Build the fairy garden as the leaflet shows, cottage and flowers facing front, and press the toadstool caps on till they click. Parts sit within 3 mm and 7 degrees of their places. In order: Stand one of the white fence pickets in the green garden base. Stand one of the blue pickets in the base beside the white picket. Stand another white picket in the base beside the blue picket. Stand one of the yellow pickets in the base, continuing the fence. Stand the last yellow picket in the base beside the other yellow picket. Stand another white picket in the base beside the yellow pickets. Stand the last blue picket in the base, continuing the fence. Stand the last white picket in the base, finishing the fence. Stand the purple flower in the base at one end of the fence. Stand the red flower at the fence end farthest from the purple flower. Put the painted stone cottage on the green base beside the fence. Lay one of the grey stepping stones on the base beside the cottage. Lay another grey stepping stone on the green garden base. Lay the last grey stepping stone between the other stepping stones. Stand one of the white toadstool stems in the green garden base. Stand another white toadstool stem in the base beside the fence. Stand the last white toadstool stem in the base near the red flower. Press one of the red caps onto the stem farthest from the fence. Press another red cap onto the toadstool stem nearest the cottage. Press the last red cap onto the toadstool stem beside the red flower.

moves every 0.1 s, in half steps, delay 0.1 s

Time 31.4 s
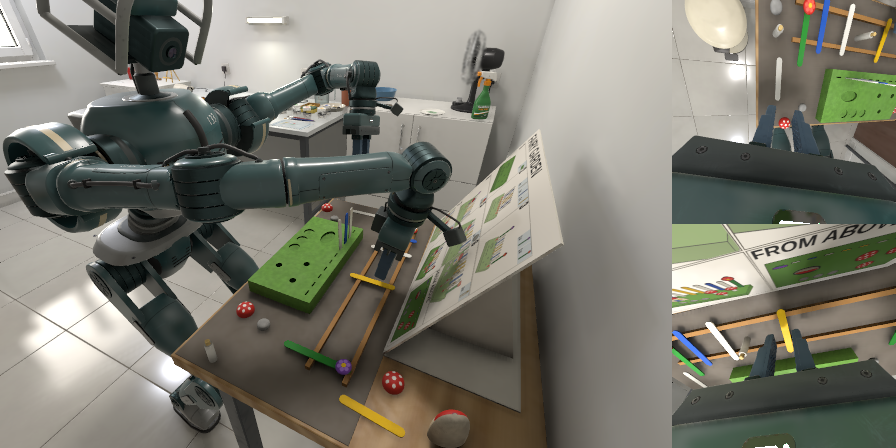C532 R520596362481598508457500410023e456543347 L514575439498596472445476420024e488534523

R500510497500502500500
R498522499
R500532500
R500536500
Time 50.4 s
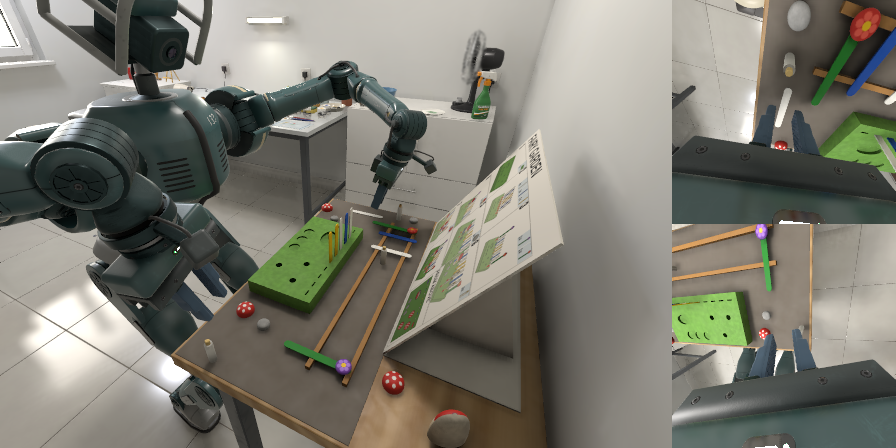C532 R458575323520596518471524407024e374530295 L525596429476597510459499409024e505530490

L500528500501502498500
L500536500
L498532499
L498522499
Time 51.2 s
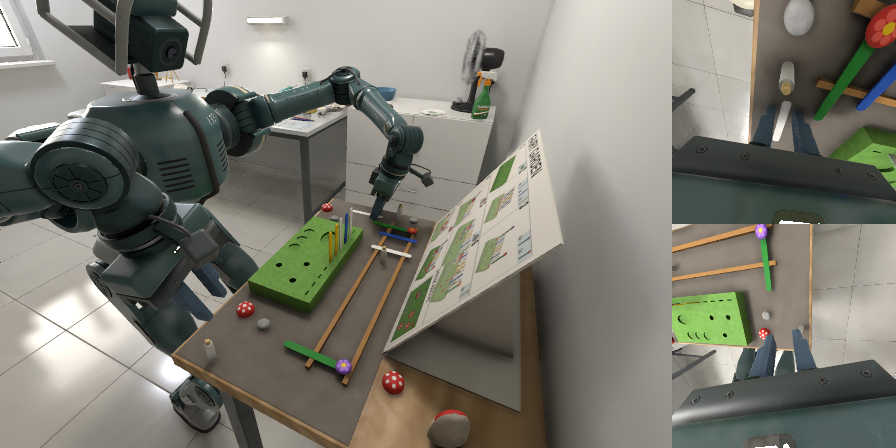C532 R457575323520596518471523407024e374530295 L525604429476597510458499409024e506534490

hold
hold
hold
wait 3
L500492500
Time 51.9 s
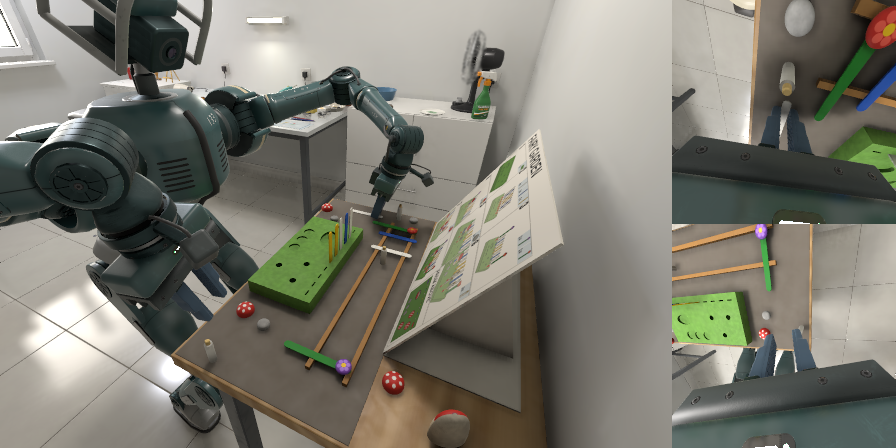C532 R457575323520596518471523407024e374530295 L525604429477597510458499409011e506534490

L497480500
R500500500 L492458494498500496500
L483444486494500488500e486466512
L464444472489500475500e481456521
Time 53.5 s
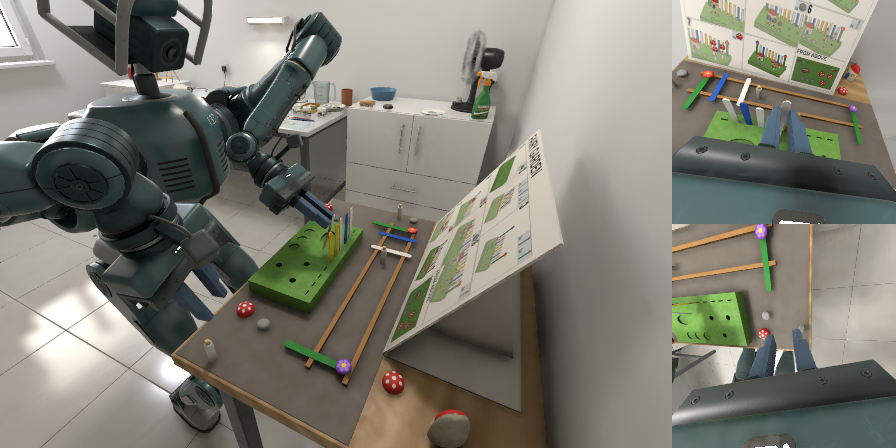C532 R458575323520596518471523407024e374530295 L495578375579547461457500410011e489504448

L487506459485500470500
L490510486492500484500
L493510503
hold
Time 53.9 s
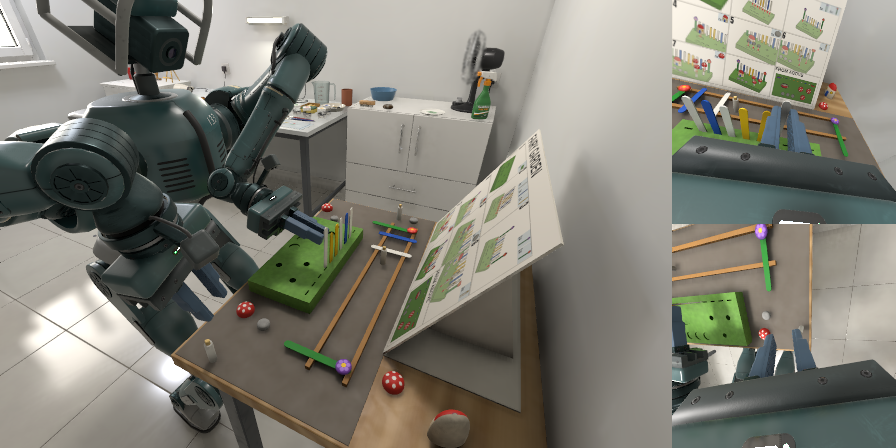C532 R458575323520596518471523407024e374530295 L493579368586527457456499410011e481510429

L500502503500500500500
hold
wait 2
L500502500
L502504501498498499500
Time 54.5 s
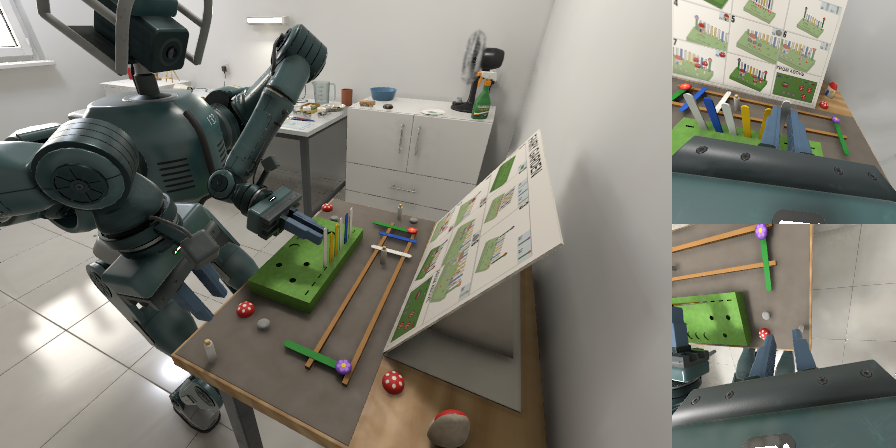C532 R458575323520596518471523407024e374530295 L493580368586527457456499410011e481510429

L502506501
L500506500
L500508500
L501512498
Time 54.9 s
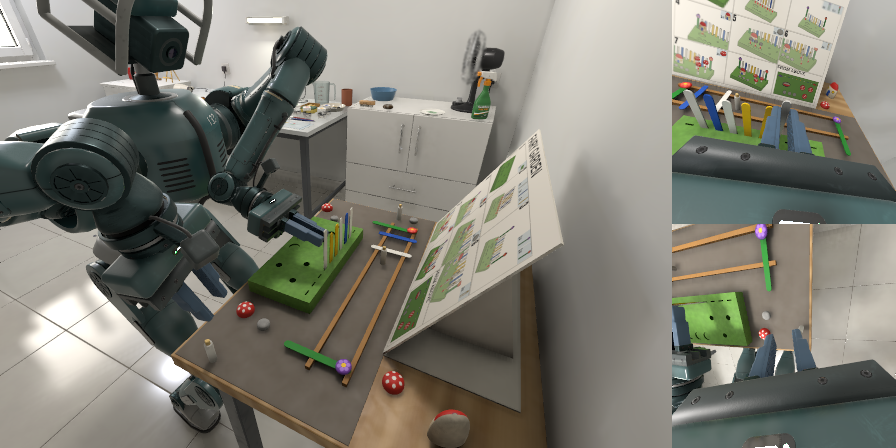C532 R458575323520596518471523407024e374530295 L493581368587526458457499410011e481511428

L501512498
L500512500
L500512500
L500512500
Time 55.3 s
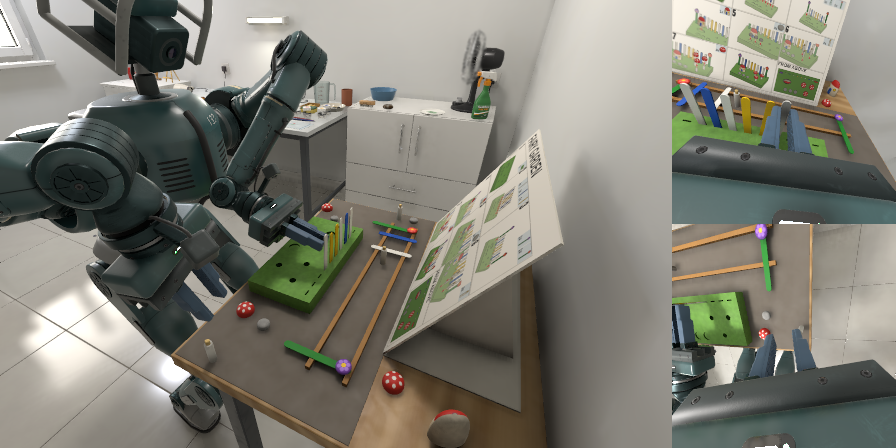C532 R458575323520596518471523407024e374530295 L493584368587526458457499410011e481513426

L500508500
L500504500500500500510
L500502500500500500505
hold
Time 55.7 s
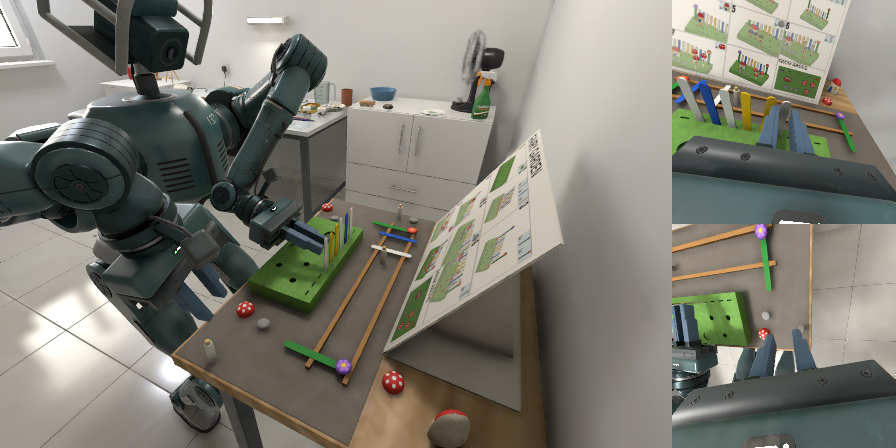C532 R458575323520596518471523407024e374530295 L493585368587526458457499410019e481514425

hold
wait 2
L497500500
L493498503
L492492504
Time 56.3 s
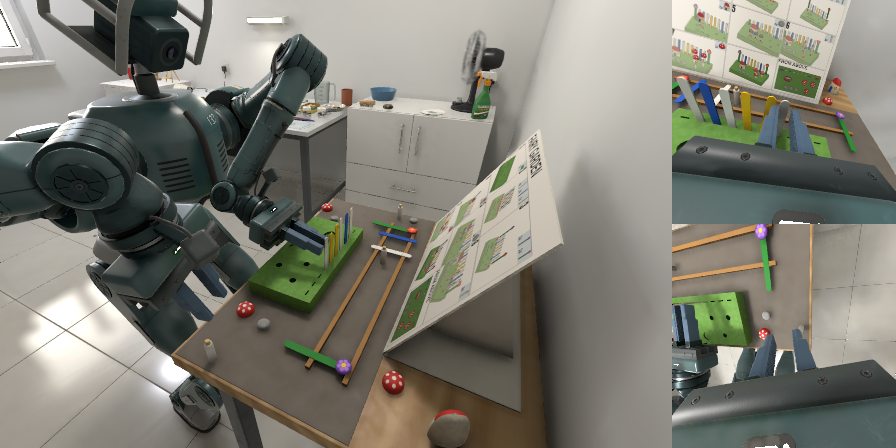C532 R458575323520596518471523407024e374530295 L493585368587526458457499410016e481514425

L491484506
L500472507502500504500
L514462512508500513507
L537466521515500528500
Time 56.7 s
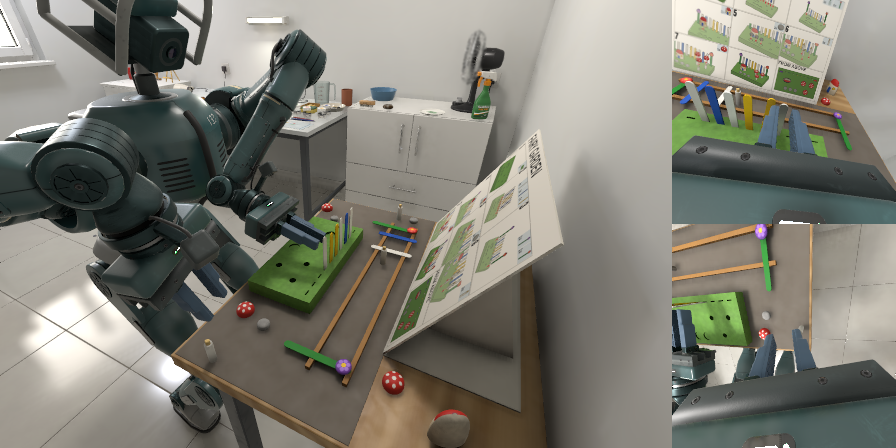C532 R458576323520596518471524407024e374530295 L491582369586528458457499410016e481511427

L557474531521500542500
L573484542528500557500
L581490548532500565500
L583502552535500569500
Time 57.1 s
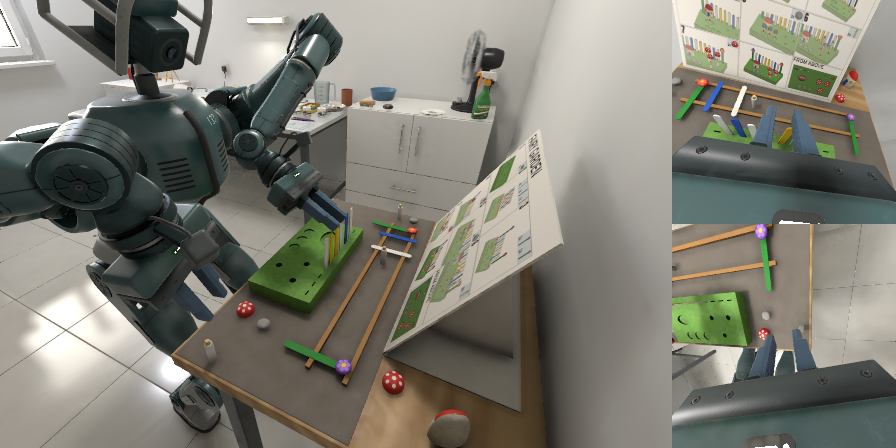C532 R458575323520596518471524407024e374530295 L502576376574558465457499410023e491505452

L579514551533500568500
L575532551531500566500
L571546548531502564500
L567554548530502561500
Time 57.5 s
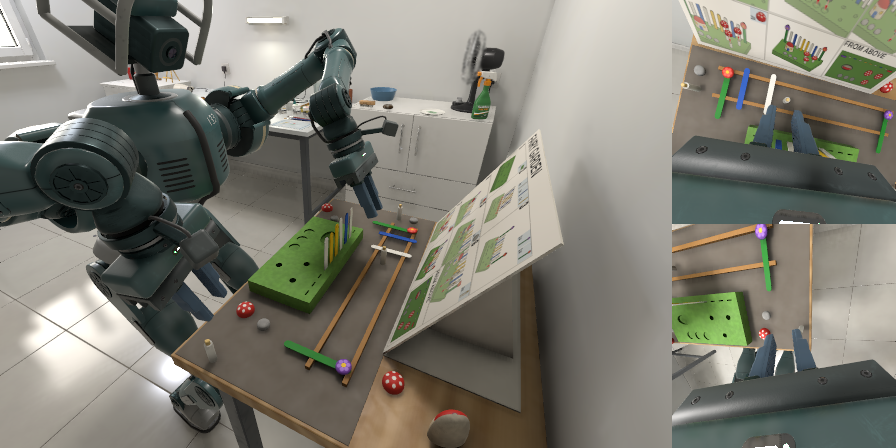C532 R458575323520596518471524407024e374530295 L520578387535592483458498409023e500513470

L564552545530502558500
L557550541527500551500
L549546535521500542500
L534536524514500529500
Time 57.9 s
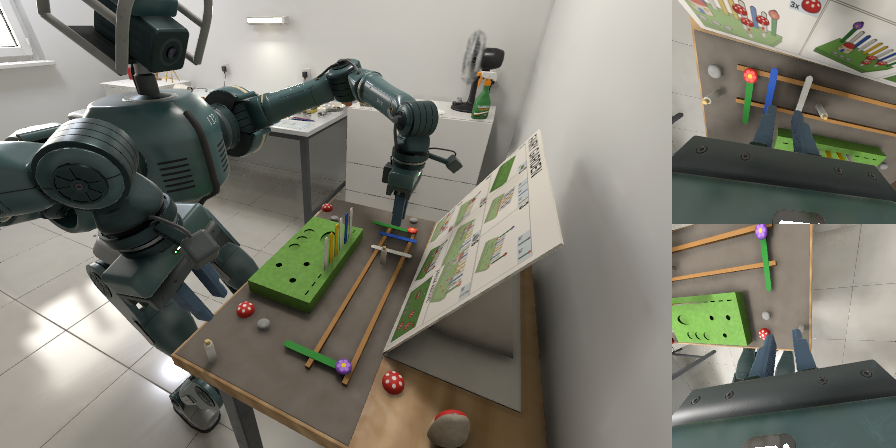C532 R458575323520596518471523407024e374530295 L534589397491600503458499409023e506529463

L520524514508500516500
L508512506
hold
hold
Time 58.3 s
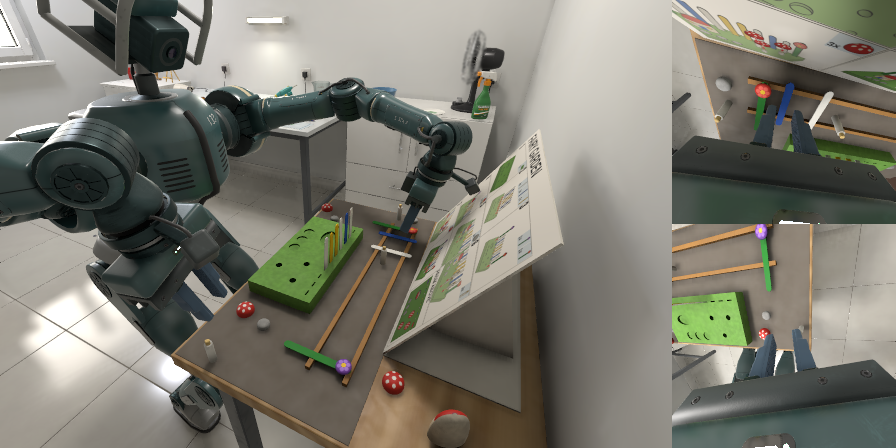C532 R458575323520596518471523407024e374530295 L538595400476597510458499409023e507536456

L502500501500500500500
hold
hold
L500506497
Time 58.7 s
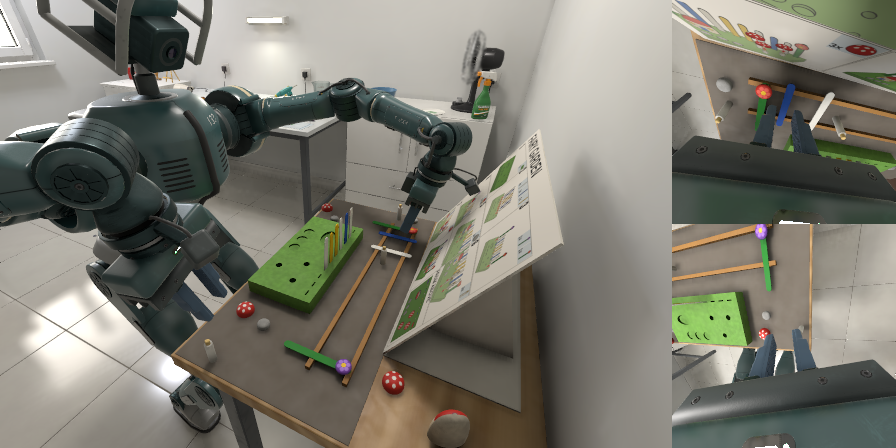C532 R458575323520596518471523407024e374530295 L538595400476597510458499409023e507536456

L500518497
L501530498501502498500
L501536498
L500532497500502500500
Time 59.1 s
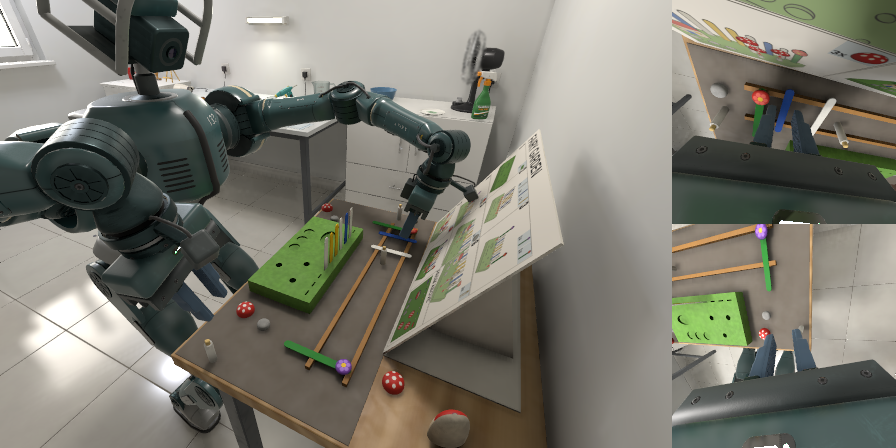C532 R458575323520596518471523407024e374530295 L539600400477597510457499410023e508538455

L501522498
L500510500
hold
hold
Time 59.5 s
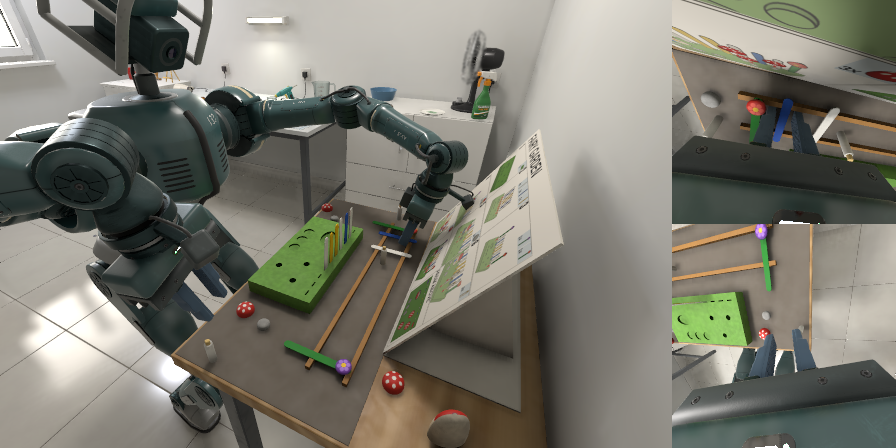C532 R458575323520596518471523407024e374530295 L538604400477597510457499410023e508541455

L500500500500500500477
hold
hold
hold
hold
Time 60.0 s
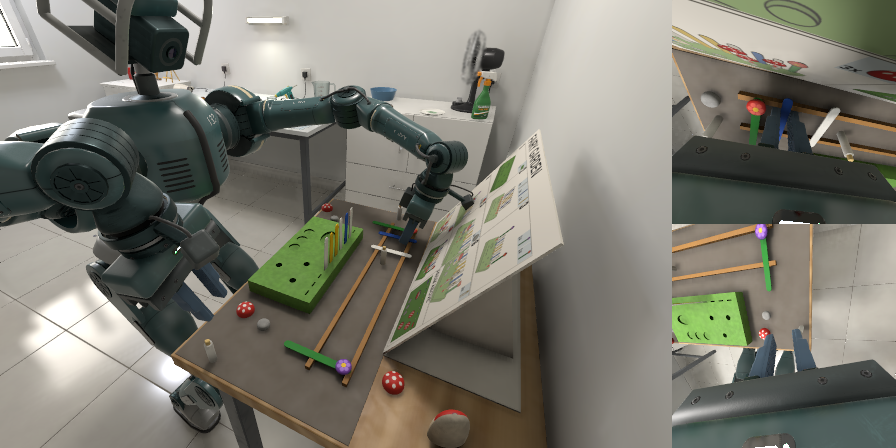C532 R458575323520596518471523407024e374530295 L538604400477597510457499410011e508541455

hold
L500490500
L500476500
L493456495499500494500e495466507
L486444485493500485500
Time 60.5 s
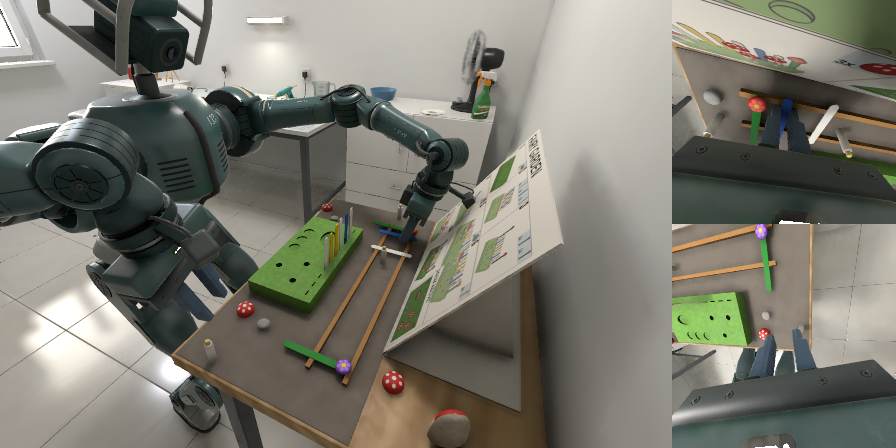C532 R458575323520596518471523407024e374530295 L538601400477597510457499410011e508540455

L470442469485500470500
L454450455478500455500
L438454442472500443500
L430454433466502437500
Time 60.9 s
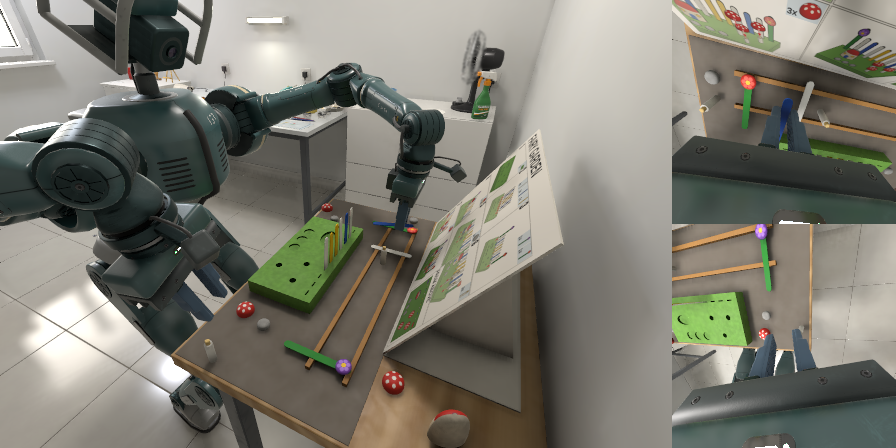C532 R458576323520596518471523407024e374530295 L532590393499600501457500410011e506527463

L423458426464502430500e456416493
L418464425463500427500e444418455
L416476425463500427500e438436422
L418486429464502430500
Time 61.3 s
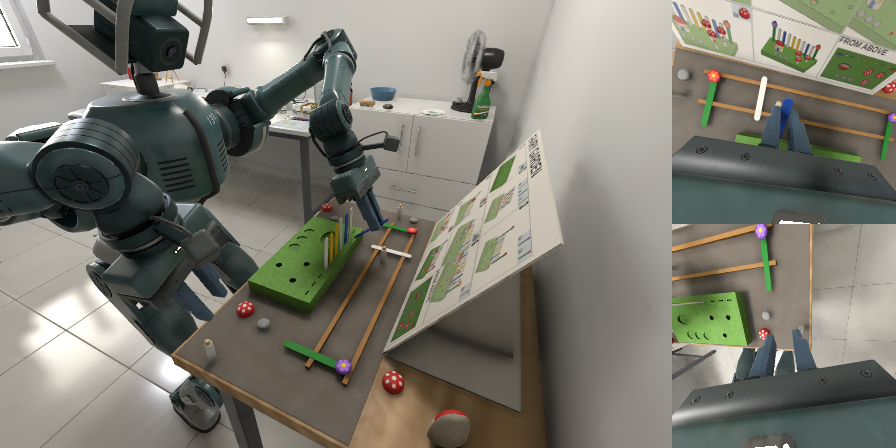C532 R458576323520596518471523407024e374530295 L516581378548585478456501410011e497510461

L423492433466502434500
L424492438465500438500
L434500458472500453500
L445508481482502467500e459532419
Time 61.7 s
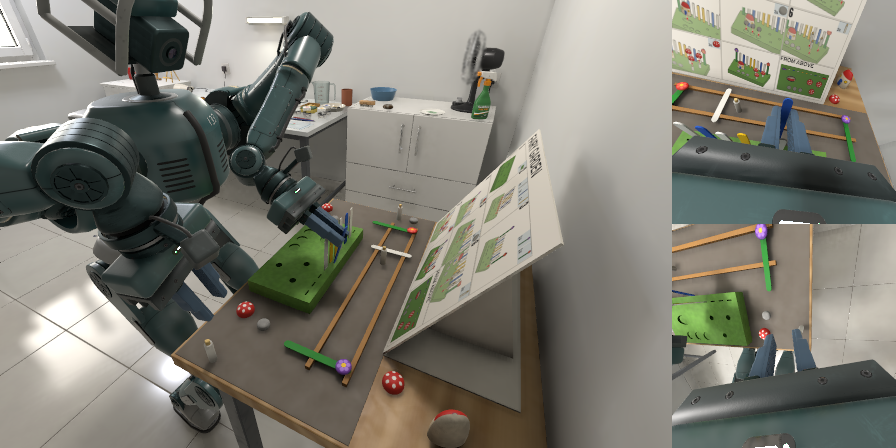C532 R458575323520596518471523407024e374530295 L500579364581544461456501410011e482505435

L465510497490500483500e489532457
L484508506e506524485
L497506505498500499500e510512497
Le504504501
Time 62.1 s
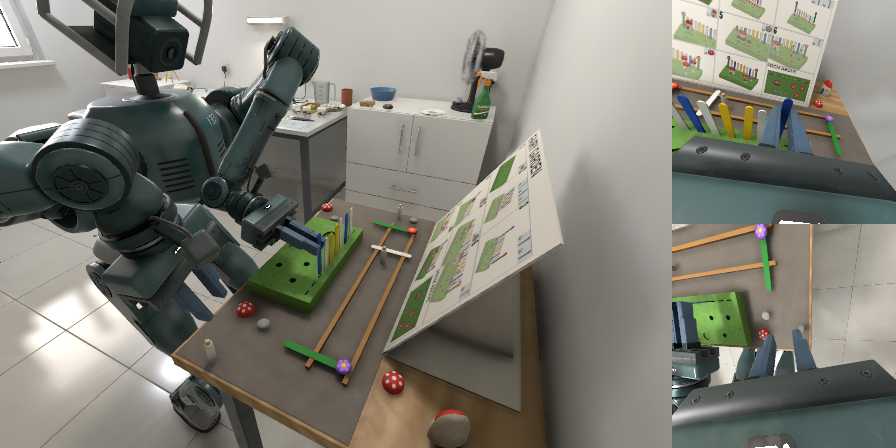C532 R458576323520596518471523407024e374530295 L491581362586527458456500410011e478511424

L500500500
hold
hold
hold
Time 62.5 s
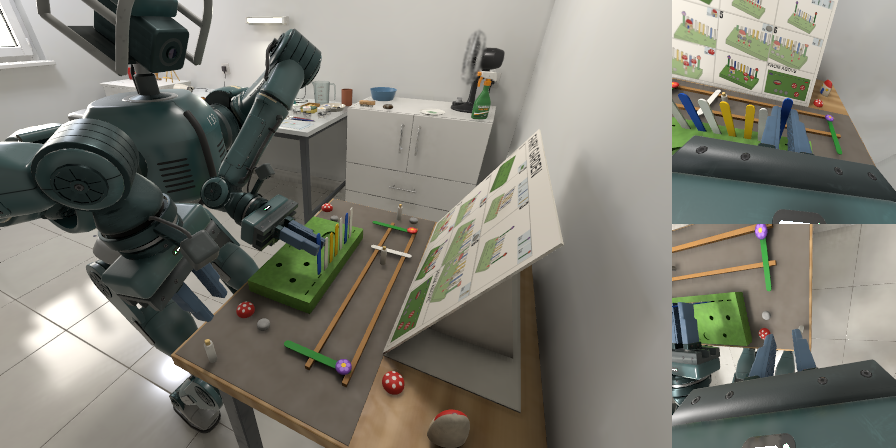C532 R458576323520596518471524407024e374530295 L491581362586527457456500410011e479512424

L500502500
L502504501
L503506500
L501506498
L500506500
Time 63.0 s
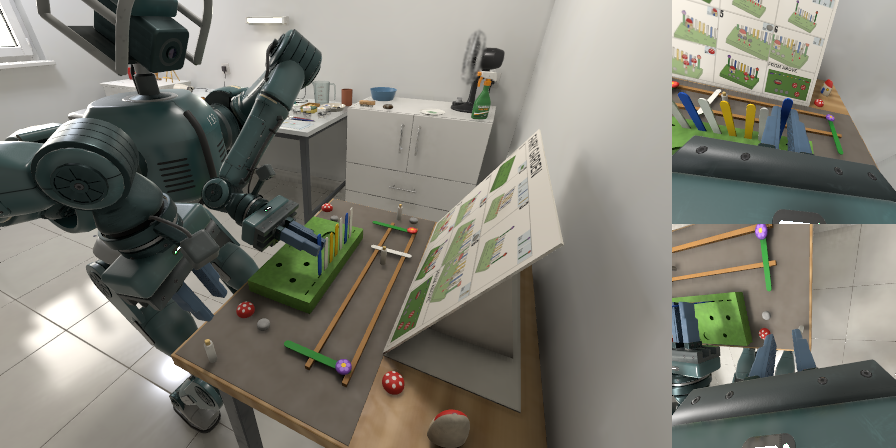C532 R458575323520596518471523407024e374530295 L492582362586527458456500410011e479512424

L500506500
L500508500
L500514500
L500500500500500500500
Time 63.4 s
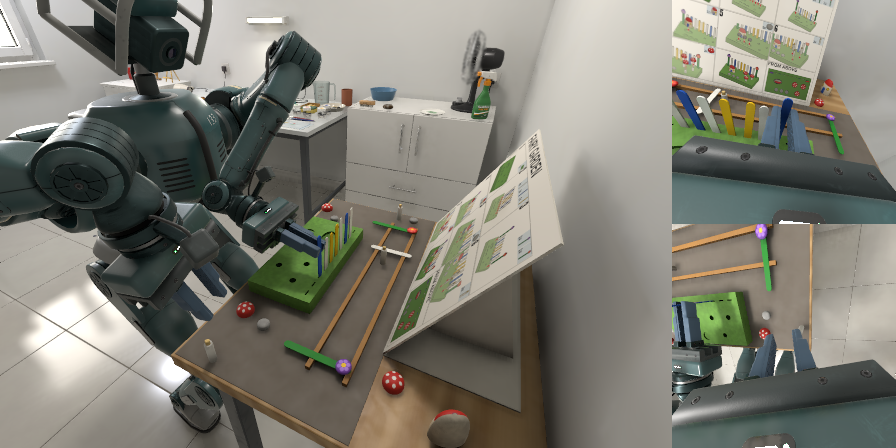C532 R457575323520596518471523407024e374530295 L491582362587526457456500410011e479513423

hold
hold
L500500500502500501500
hold
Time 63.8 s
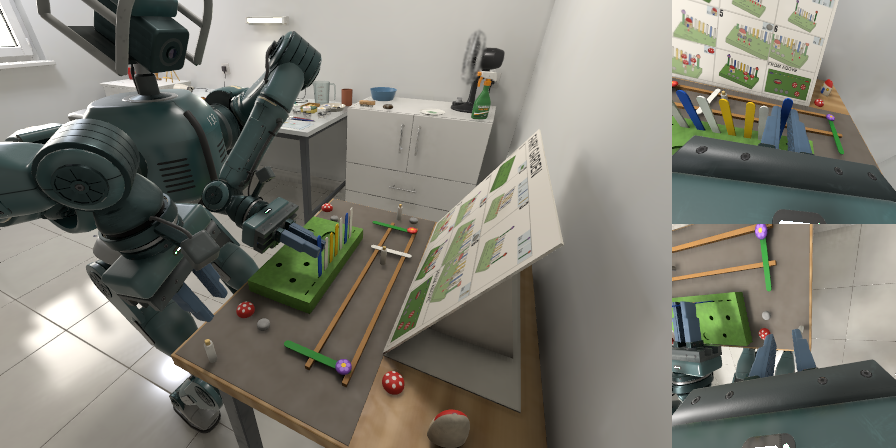C532 R458576323520596518471523407024e374530295 L491582362587526457456500410011e478513423

L500500500
hold
L500498500
L500496500
L499496502
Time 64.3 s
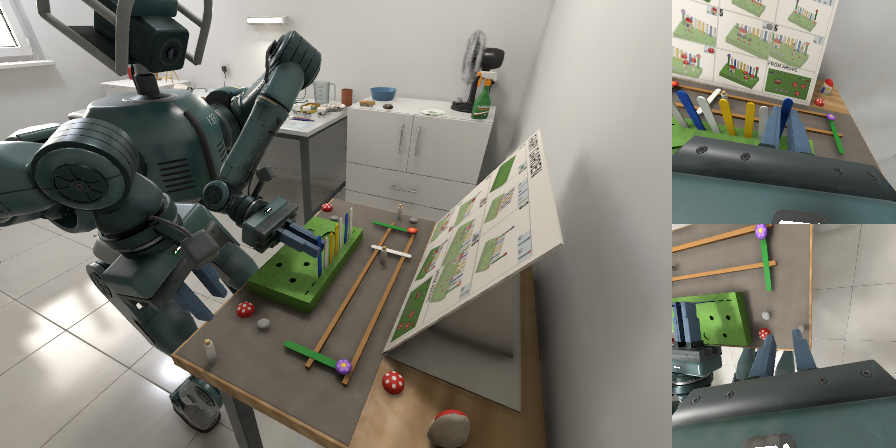C532 R458575323520596518471523407024e374530295 L491582362587527458456500410011e479513423

L496500502498500499500
hold
L500504500498500499500
L500504500
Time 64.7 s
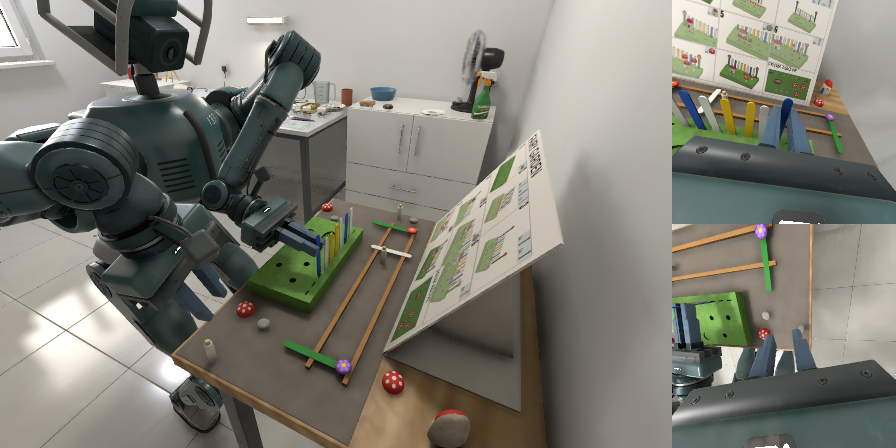C532 R458575323520596518471523407024e374530295 L491582362587526457456500410011e478513423

L500506500
L500510500
L500512500
L500512500
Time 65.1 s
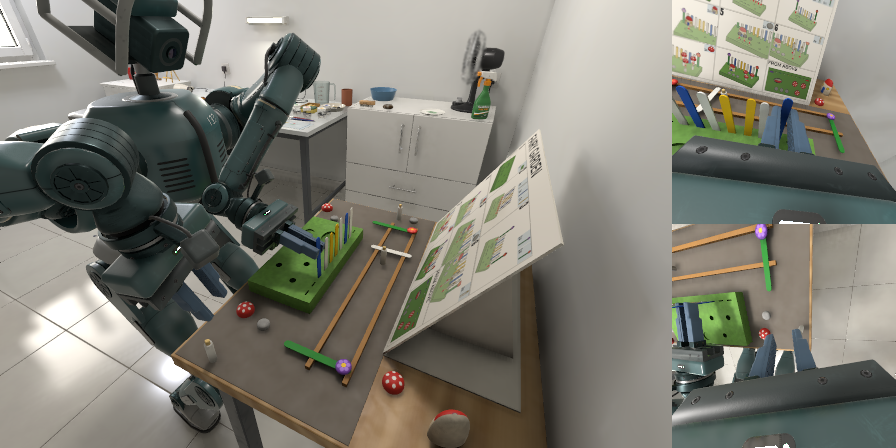C532 R458575323520596518471523407024e374530295 L491584362587525457456500410011e478514422

L500510500
L500510500
L500512500
L500510500
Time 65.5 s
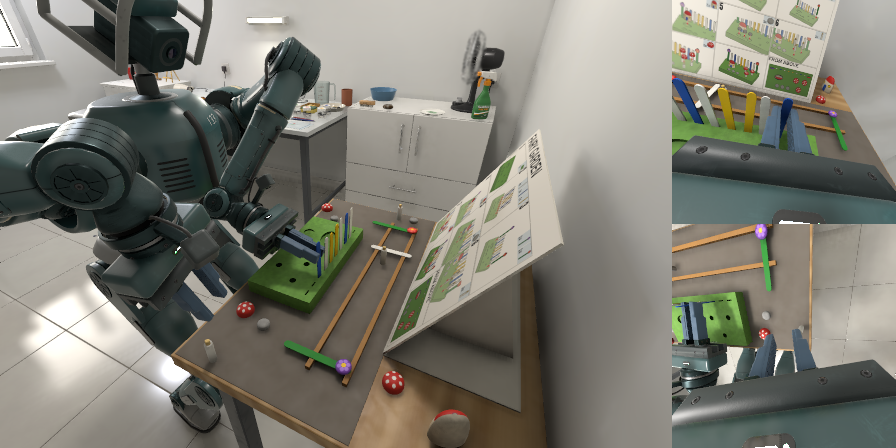C532 R458575323520596518471523407024e374530295 L491586362587525457456500410011e478515421

L500506500499500502510
L500502500499500502505
L500502500
hold
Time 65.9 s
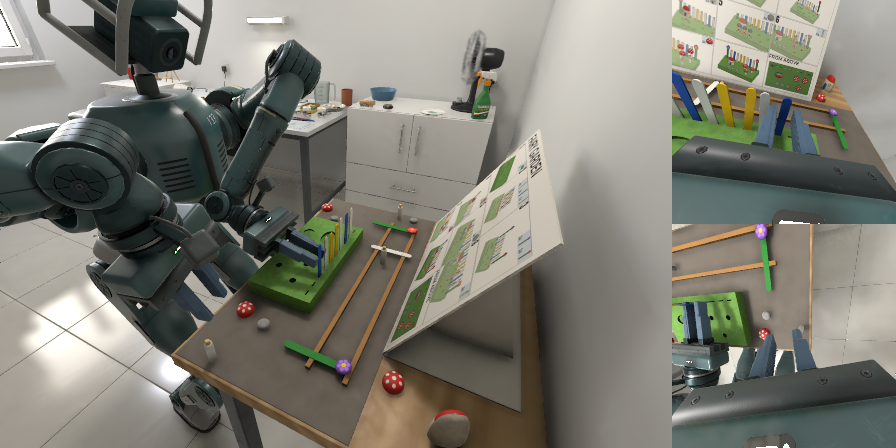C532 R458575323520596518471523407024e374530295 L491587362587526457456499410021e478516421

hold
hold
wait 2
L497498500
L493496503
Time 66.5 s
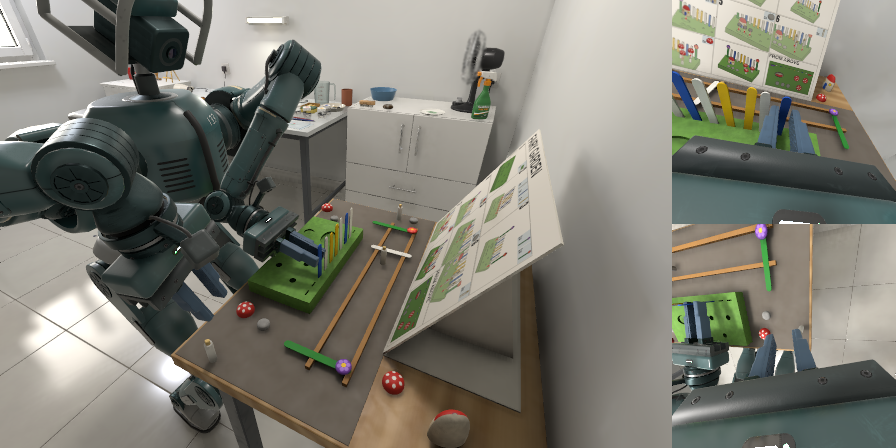C532 R458575323520596518471523407024e374530295 L491587362587526457456499410016e478516421

L490490503
L489482505
L495464507502500501500
L505450506505500506507
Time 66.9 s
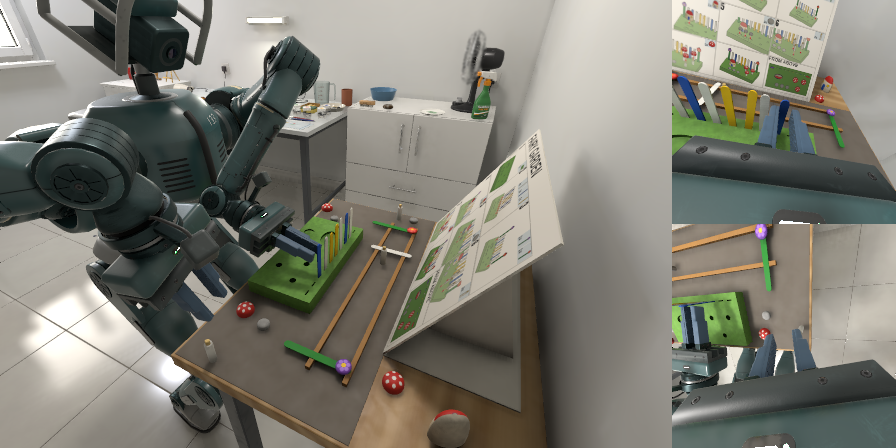C532 R458576323520596518471523407024e374530295 L489584363587526457456499410016e478515421

L526452511512500521500
L545464520518500537500
L562482530526500553500
L573498535531500564500
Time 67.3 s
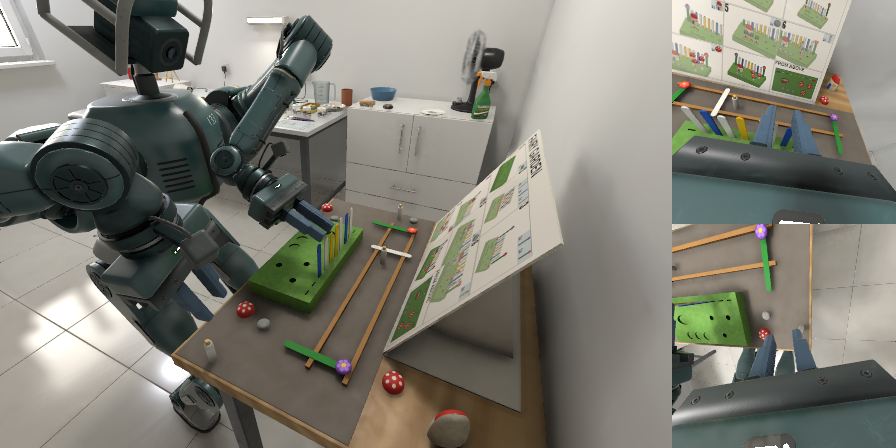C532 R458575323520596518471524407024e374530295 L496575367579547461456500410023e484506436

L575506536531500566500
L571514535531500564500
L568528539534500566500
L569542541535500569500
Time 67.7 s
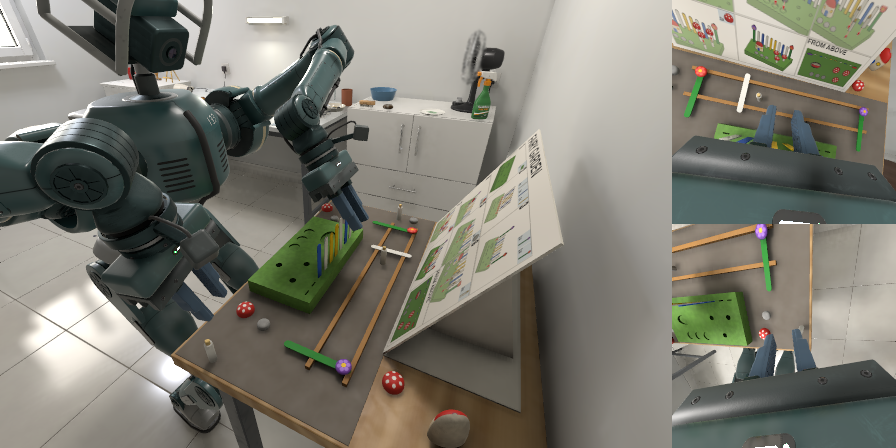C532 R457575323520596518471524407024e374530295 L512577374546586476457498410023e496510458

L565552539534500566500
L562554537532502562500
L554550534528502554500
L550546530525500547500
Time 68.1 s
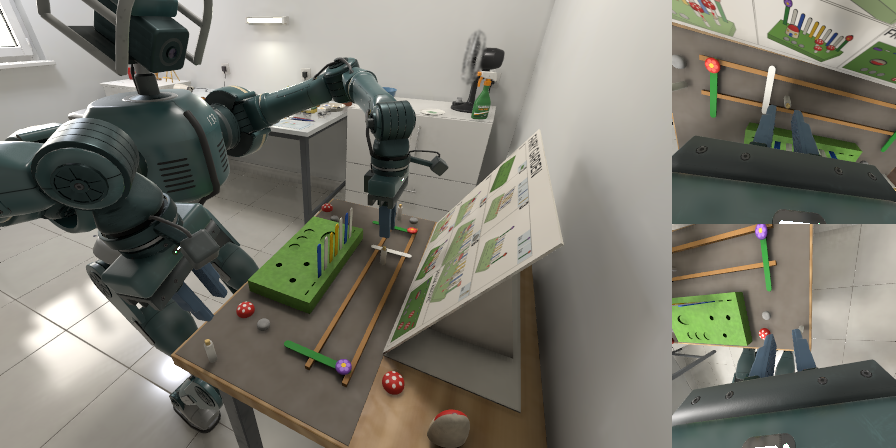C532 R458575323520596518471523407024e374530295 L526587383499600499458499409023e504526457

L537538521517500534500
L521528512511500520500
L510514507505500506500
hold
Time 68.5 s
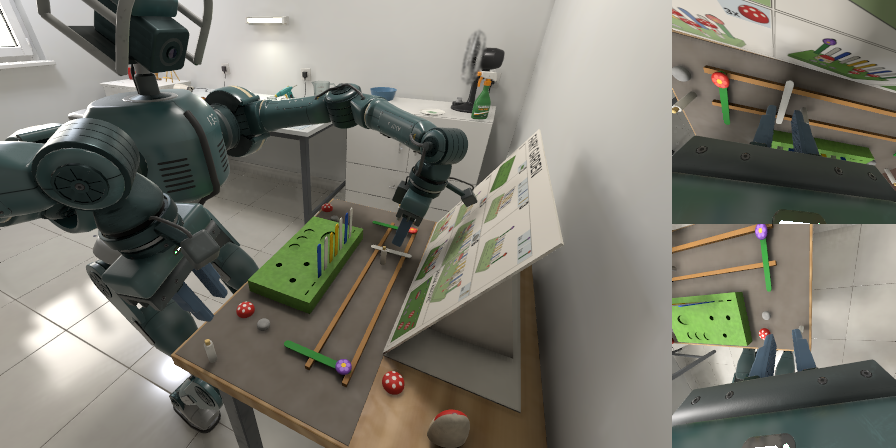C532 R458575323520596518471523407024e374530295 L532595387476597510458499409023e505538446

L503500500500498500500
hold
hold
L498512499
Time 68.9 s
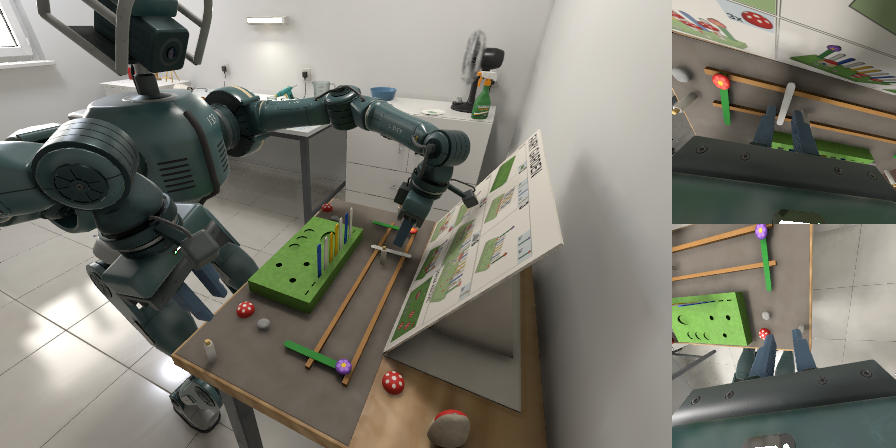C532 R458575323520596518471523407024e374530295 L532595387476597510458499409023e505539445

L498524499
L498534499501500498500
L497536498
L498528499
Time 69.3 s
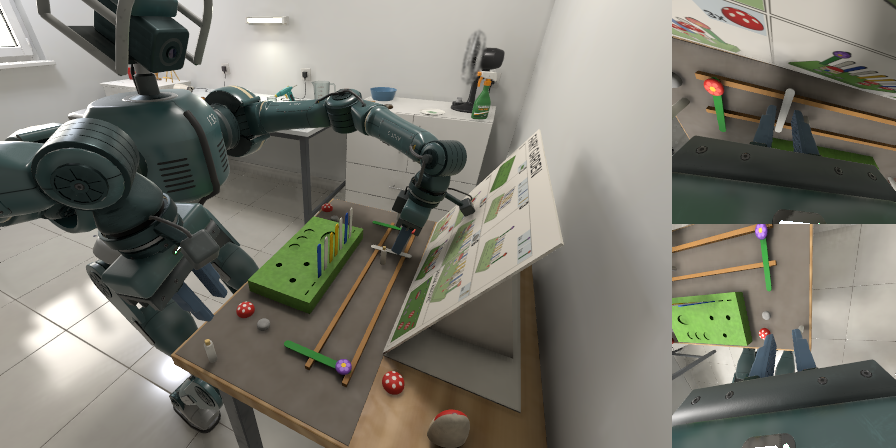C532 R458575323520596518471523407024e374530295 L532600387477597510458500409023e505541445

L500518500
L500510500
hold
hold
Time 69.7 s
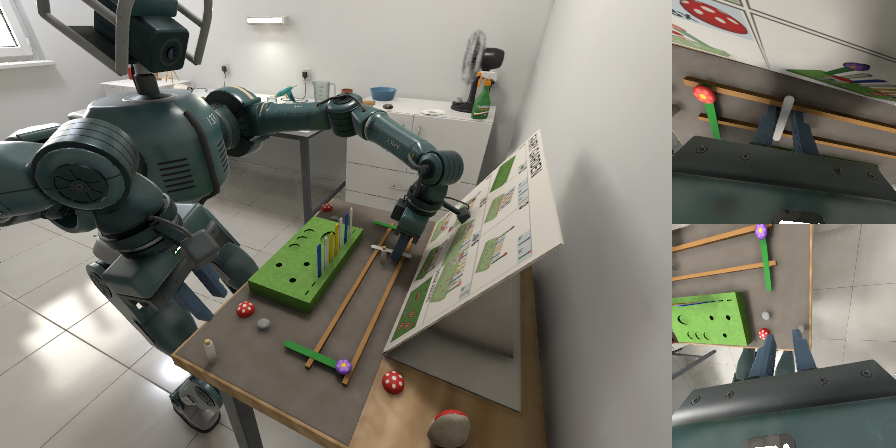C532 R458575323520596518471523407024e374530295 L532604386477597510458500409023e505543445

L500498500500500500477
hold
hold
hold
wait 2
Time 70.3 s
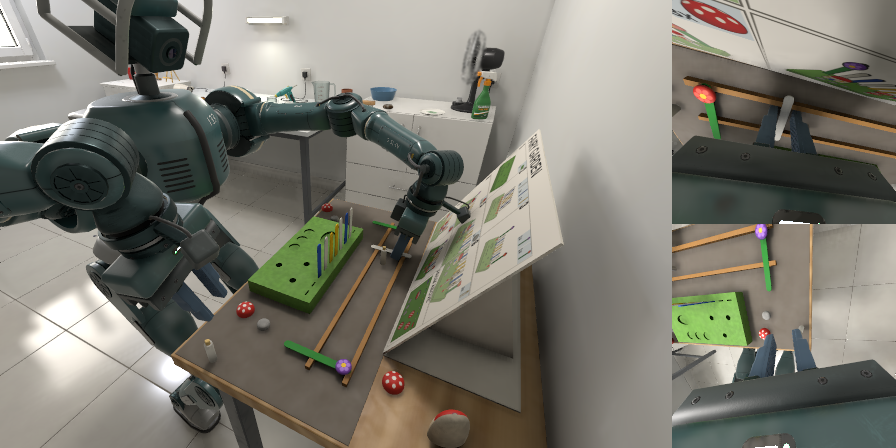C532 R458575323520596518471523407024e374530295 L532604386477597510458500409015e505543445

hold
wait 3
L500490500
L498478499
L493456495496500495500
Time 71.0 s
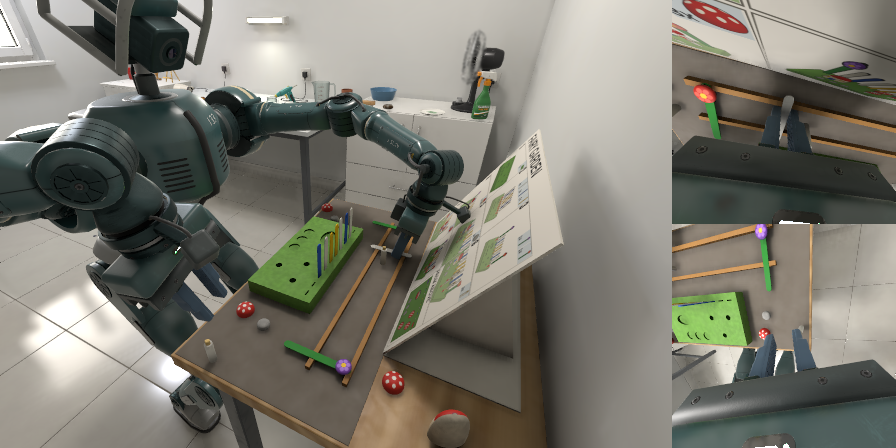C532 R458575323520596518471523407024e374530295 L532603386477597510458500409011e505542445

L486440488493502485500
L473436476485502470500
L458440463478500455500e492422549
L446440452472500443500
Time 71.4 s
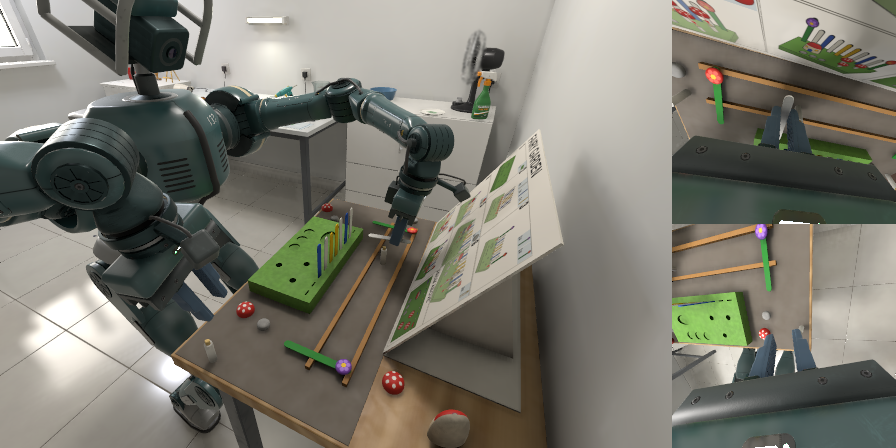C532 R458576323520596518471524407024e374530295 L528592383489599505457500410011e505534450

L438440446468500435500
L431448441465502431500
L426460438463502427500
L424482438463502427500
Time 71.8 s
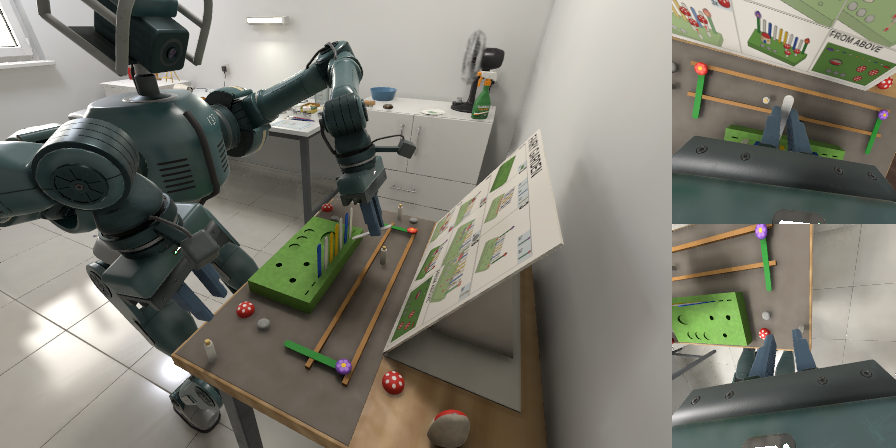C532 R458575323520596518471523407024e374530295 L516579372536592483457500410011e499515455

L426500442464502430500
L429508447466500434500
L430510453468500438500
L439512469473502451500e441532399
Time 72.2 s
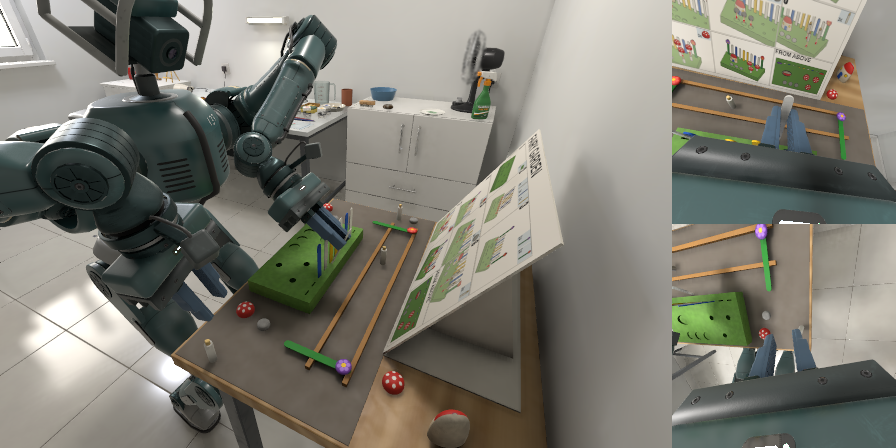C532 R458575323520596518471523407024e374530295 L500578360575555464456501410011e484506437

L449516486480502466500e471546428
L468514500488500482500e495540462
L484510506e508526486
L495506507e508512499
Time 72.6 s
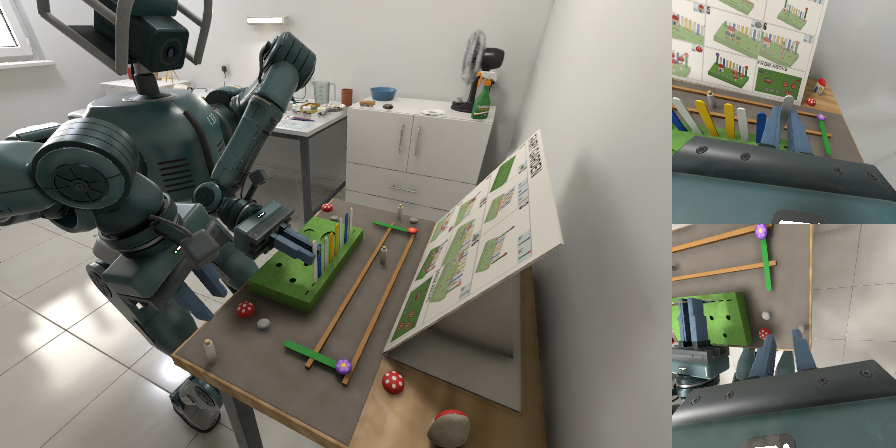C532 R458576323520596518471523407024e374530295 L489581356586527457456500410011e476514420

L500502503e504504501
hold
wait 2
L499502502
L499504502
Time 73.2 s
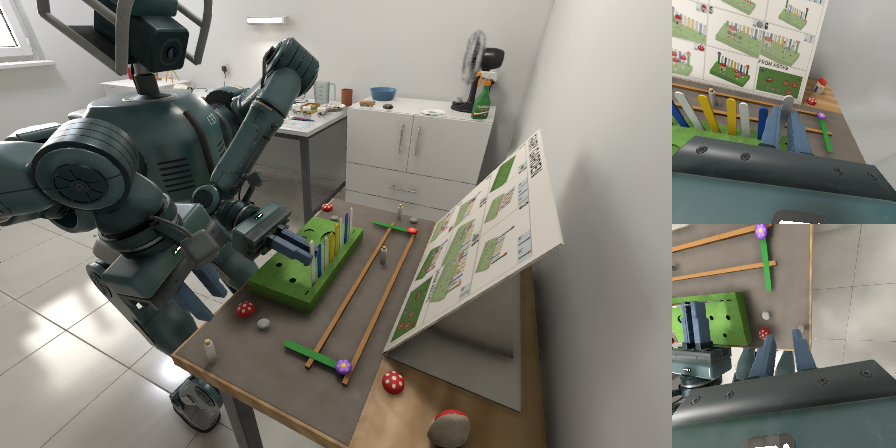C532 R458575323520596518471523407024e374530295 L489582356587526457456500410011e477515420

L499506502
L500506500
L500506500
L500506500
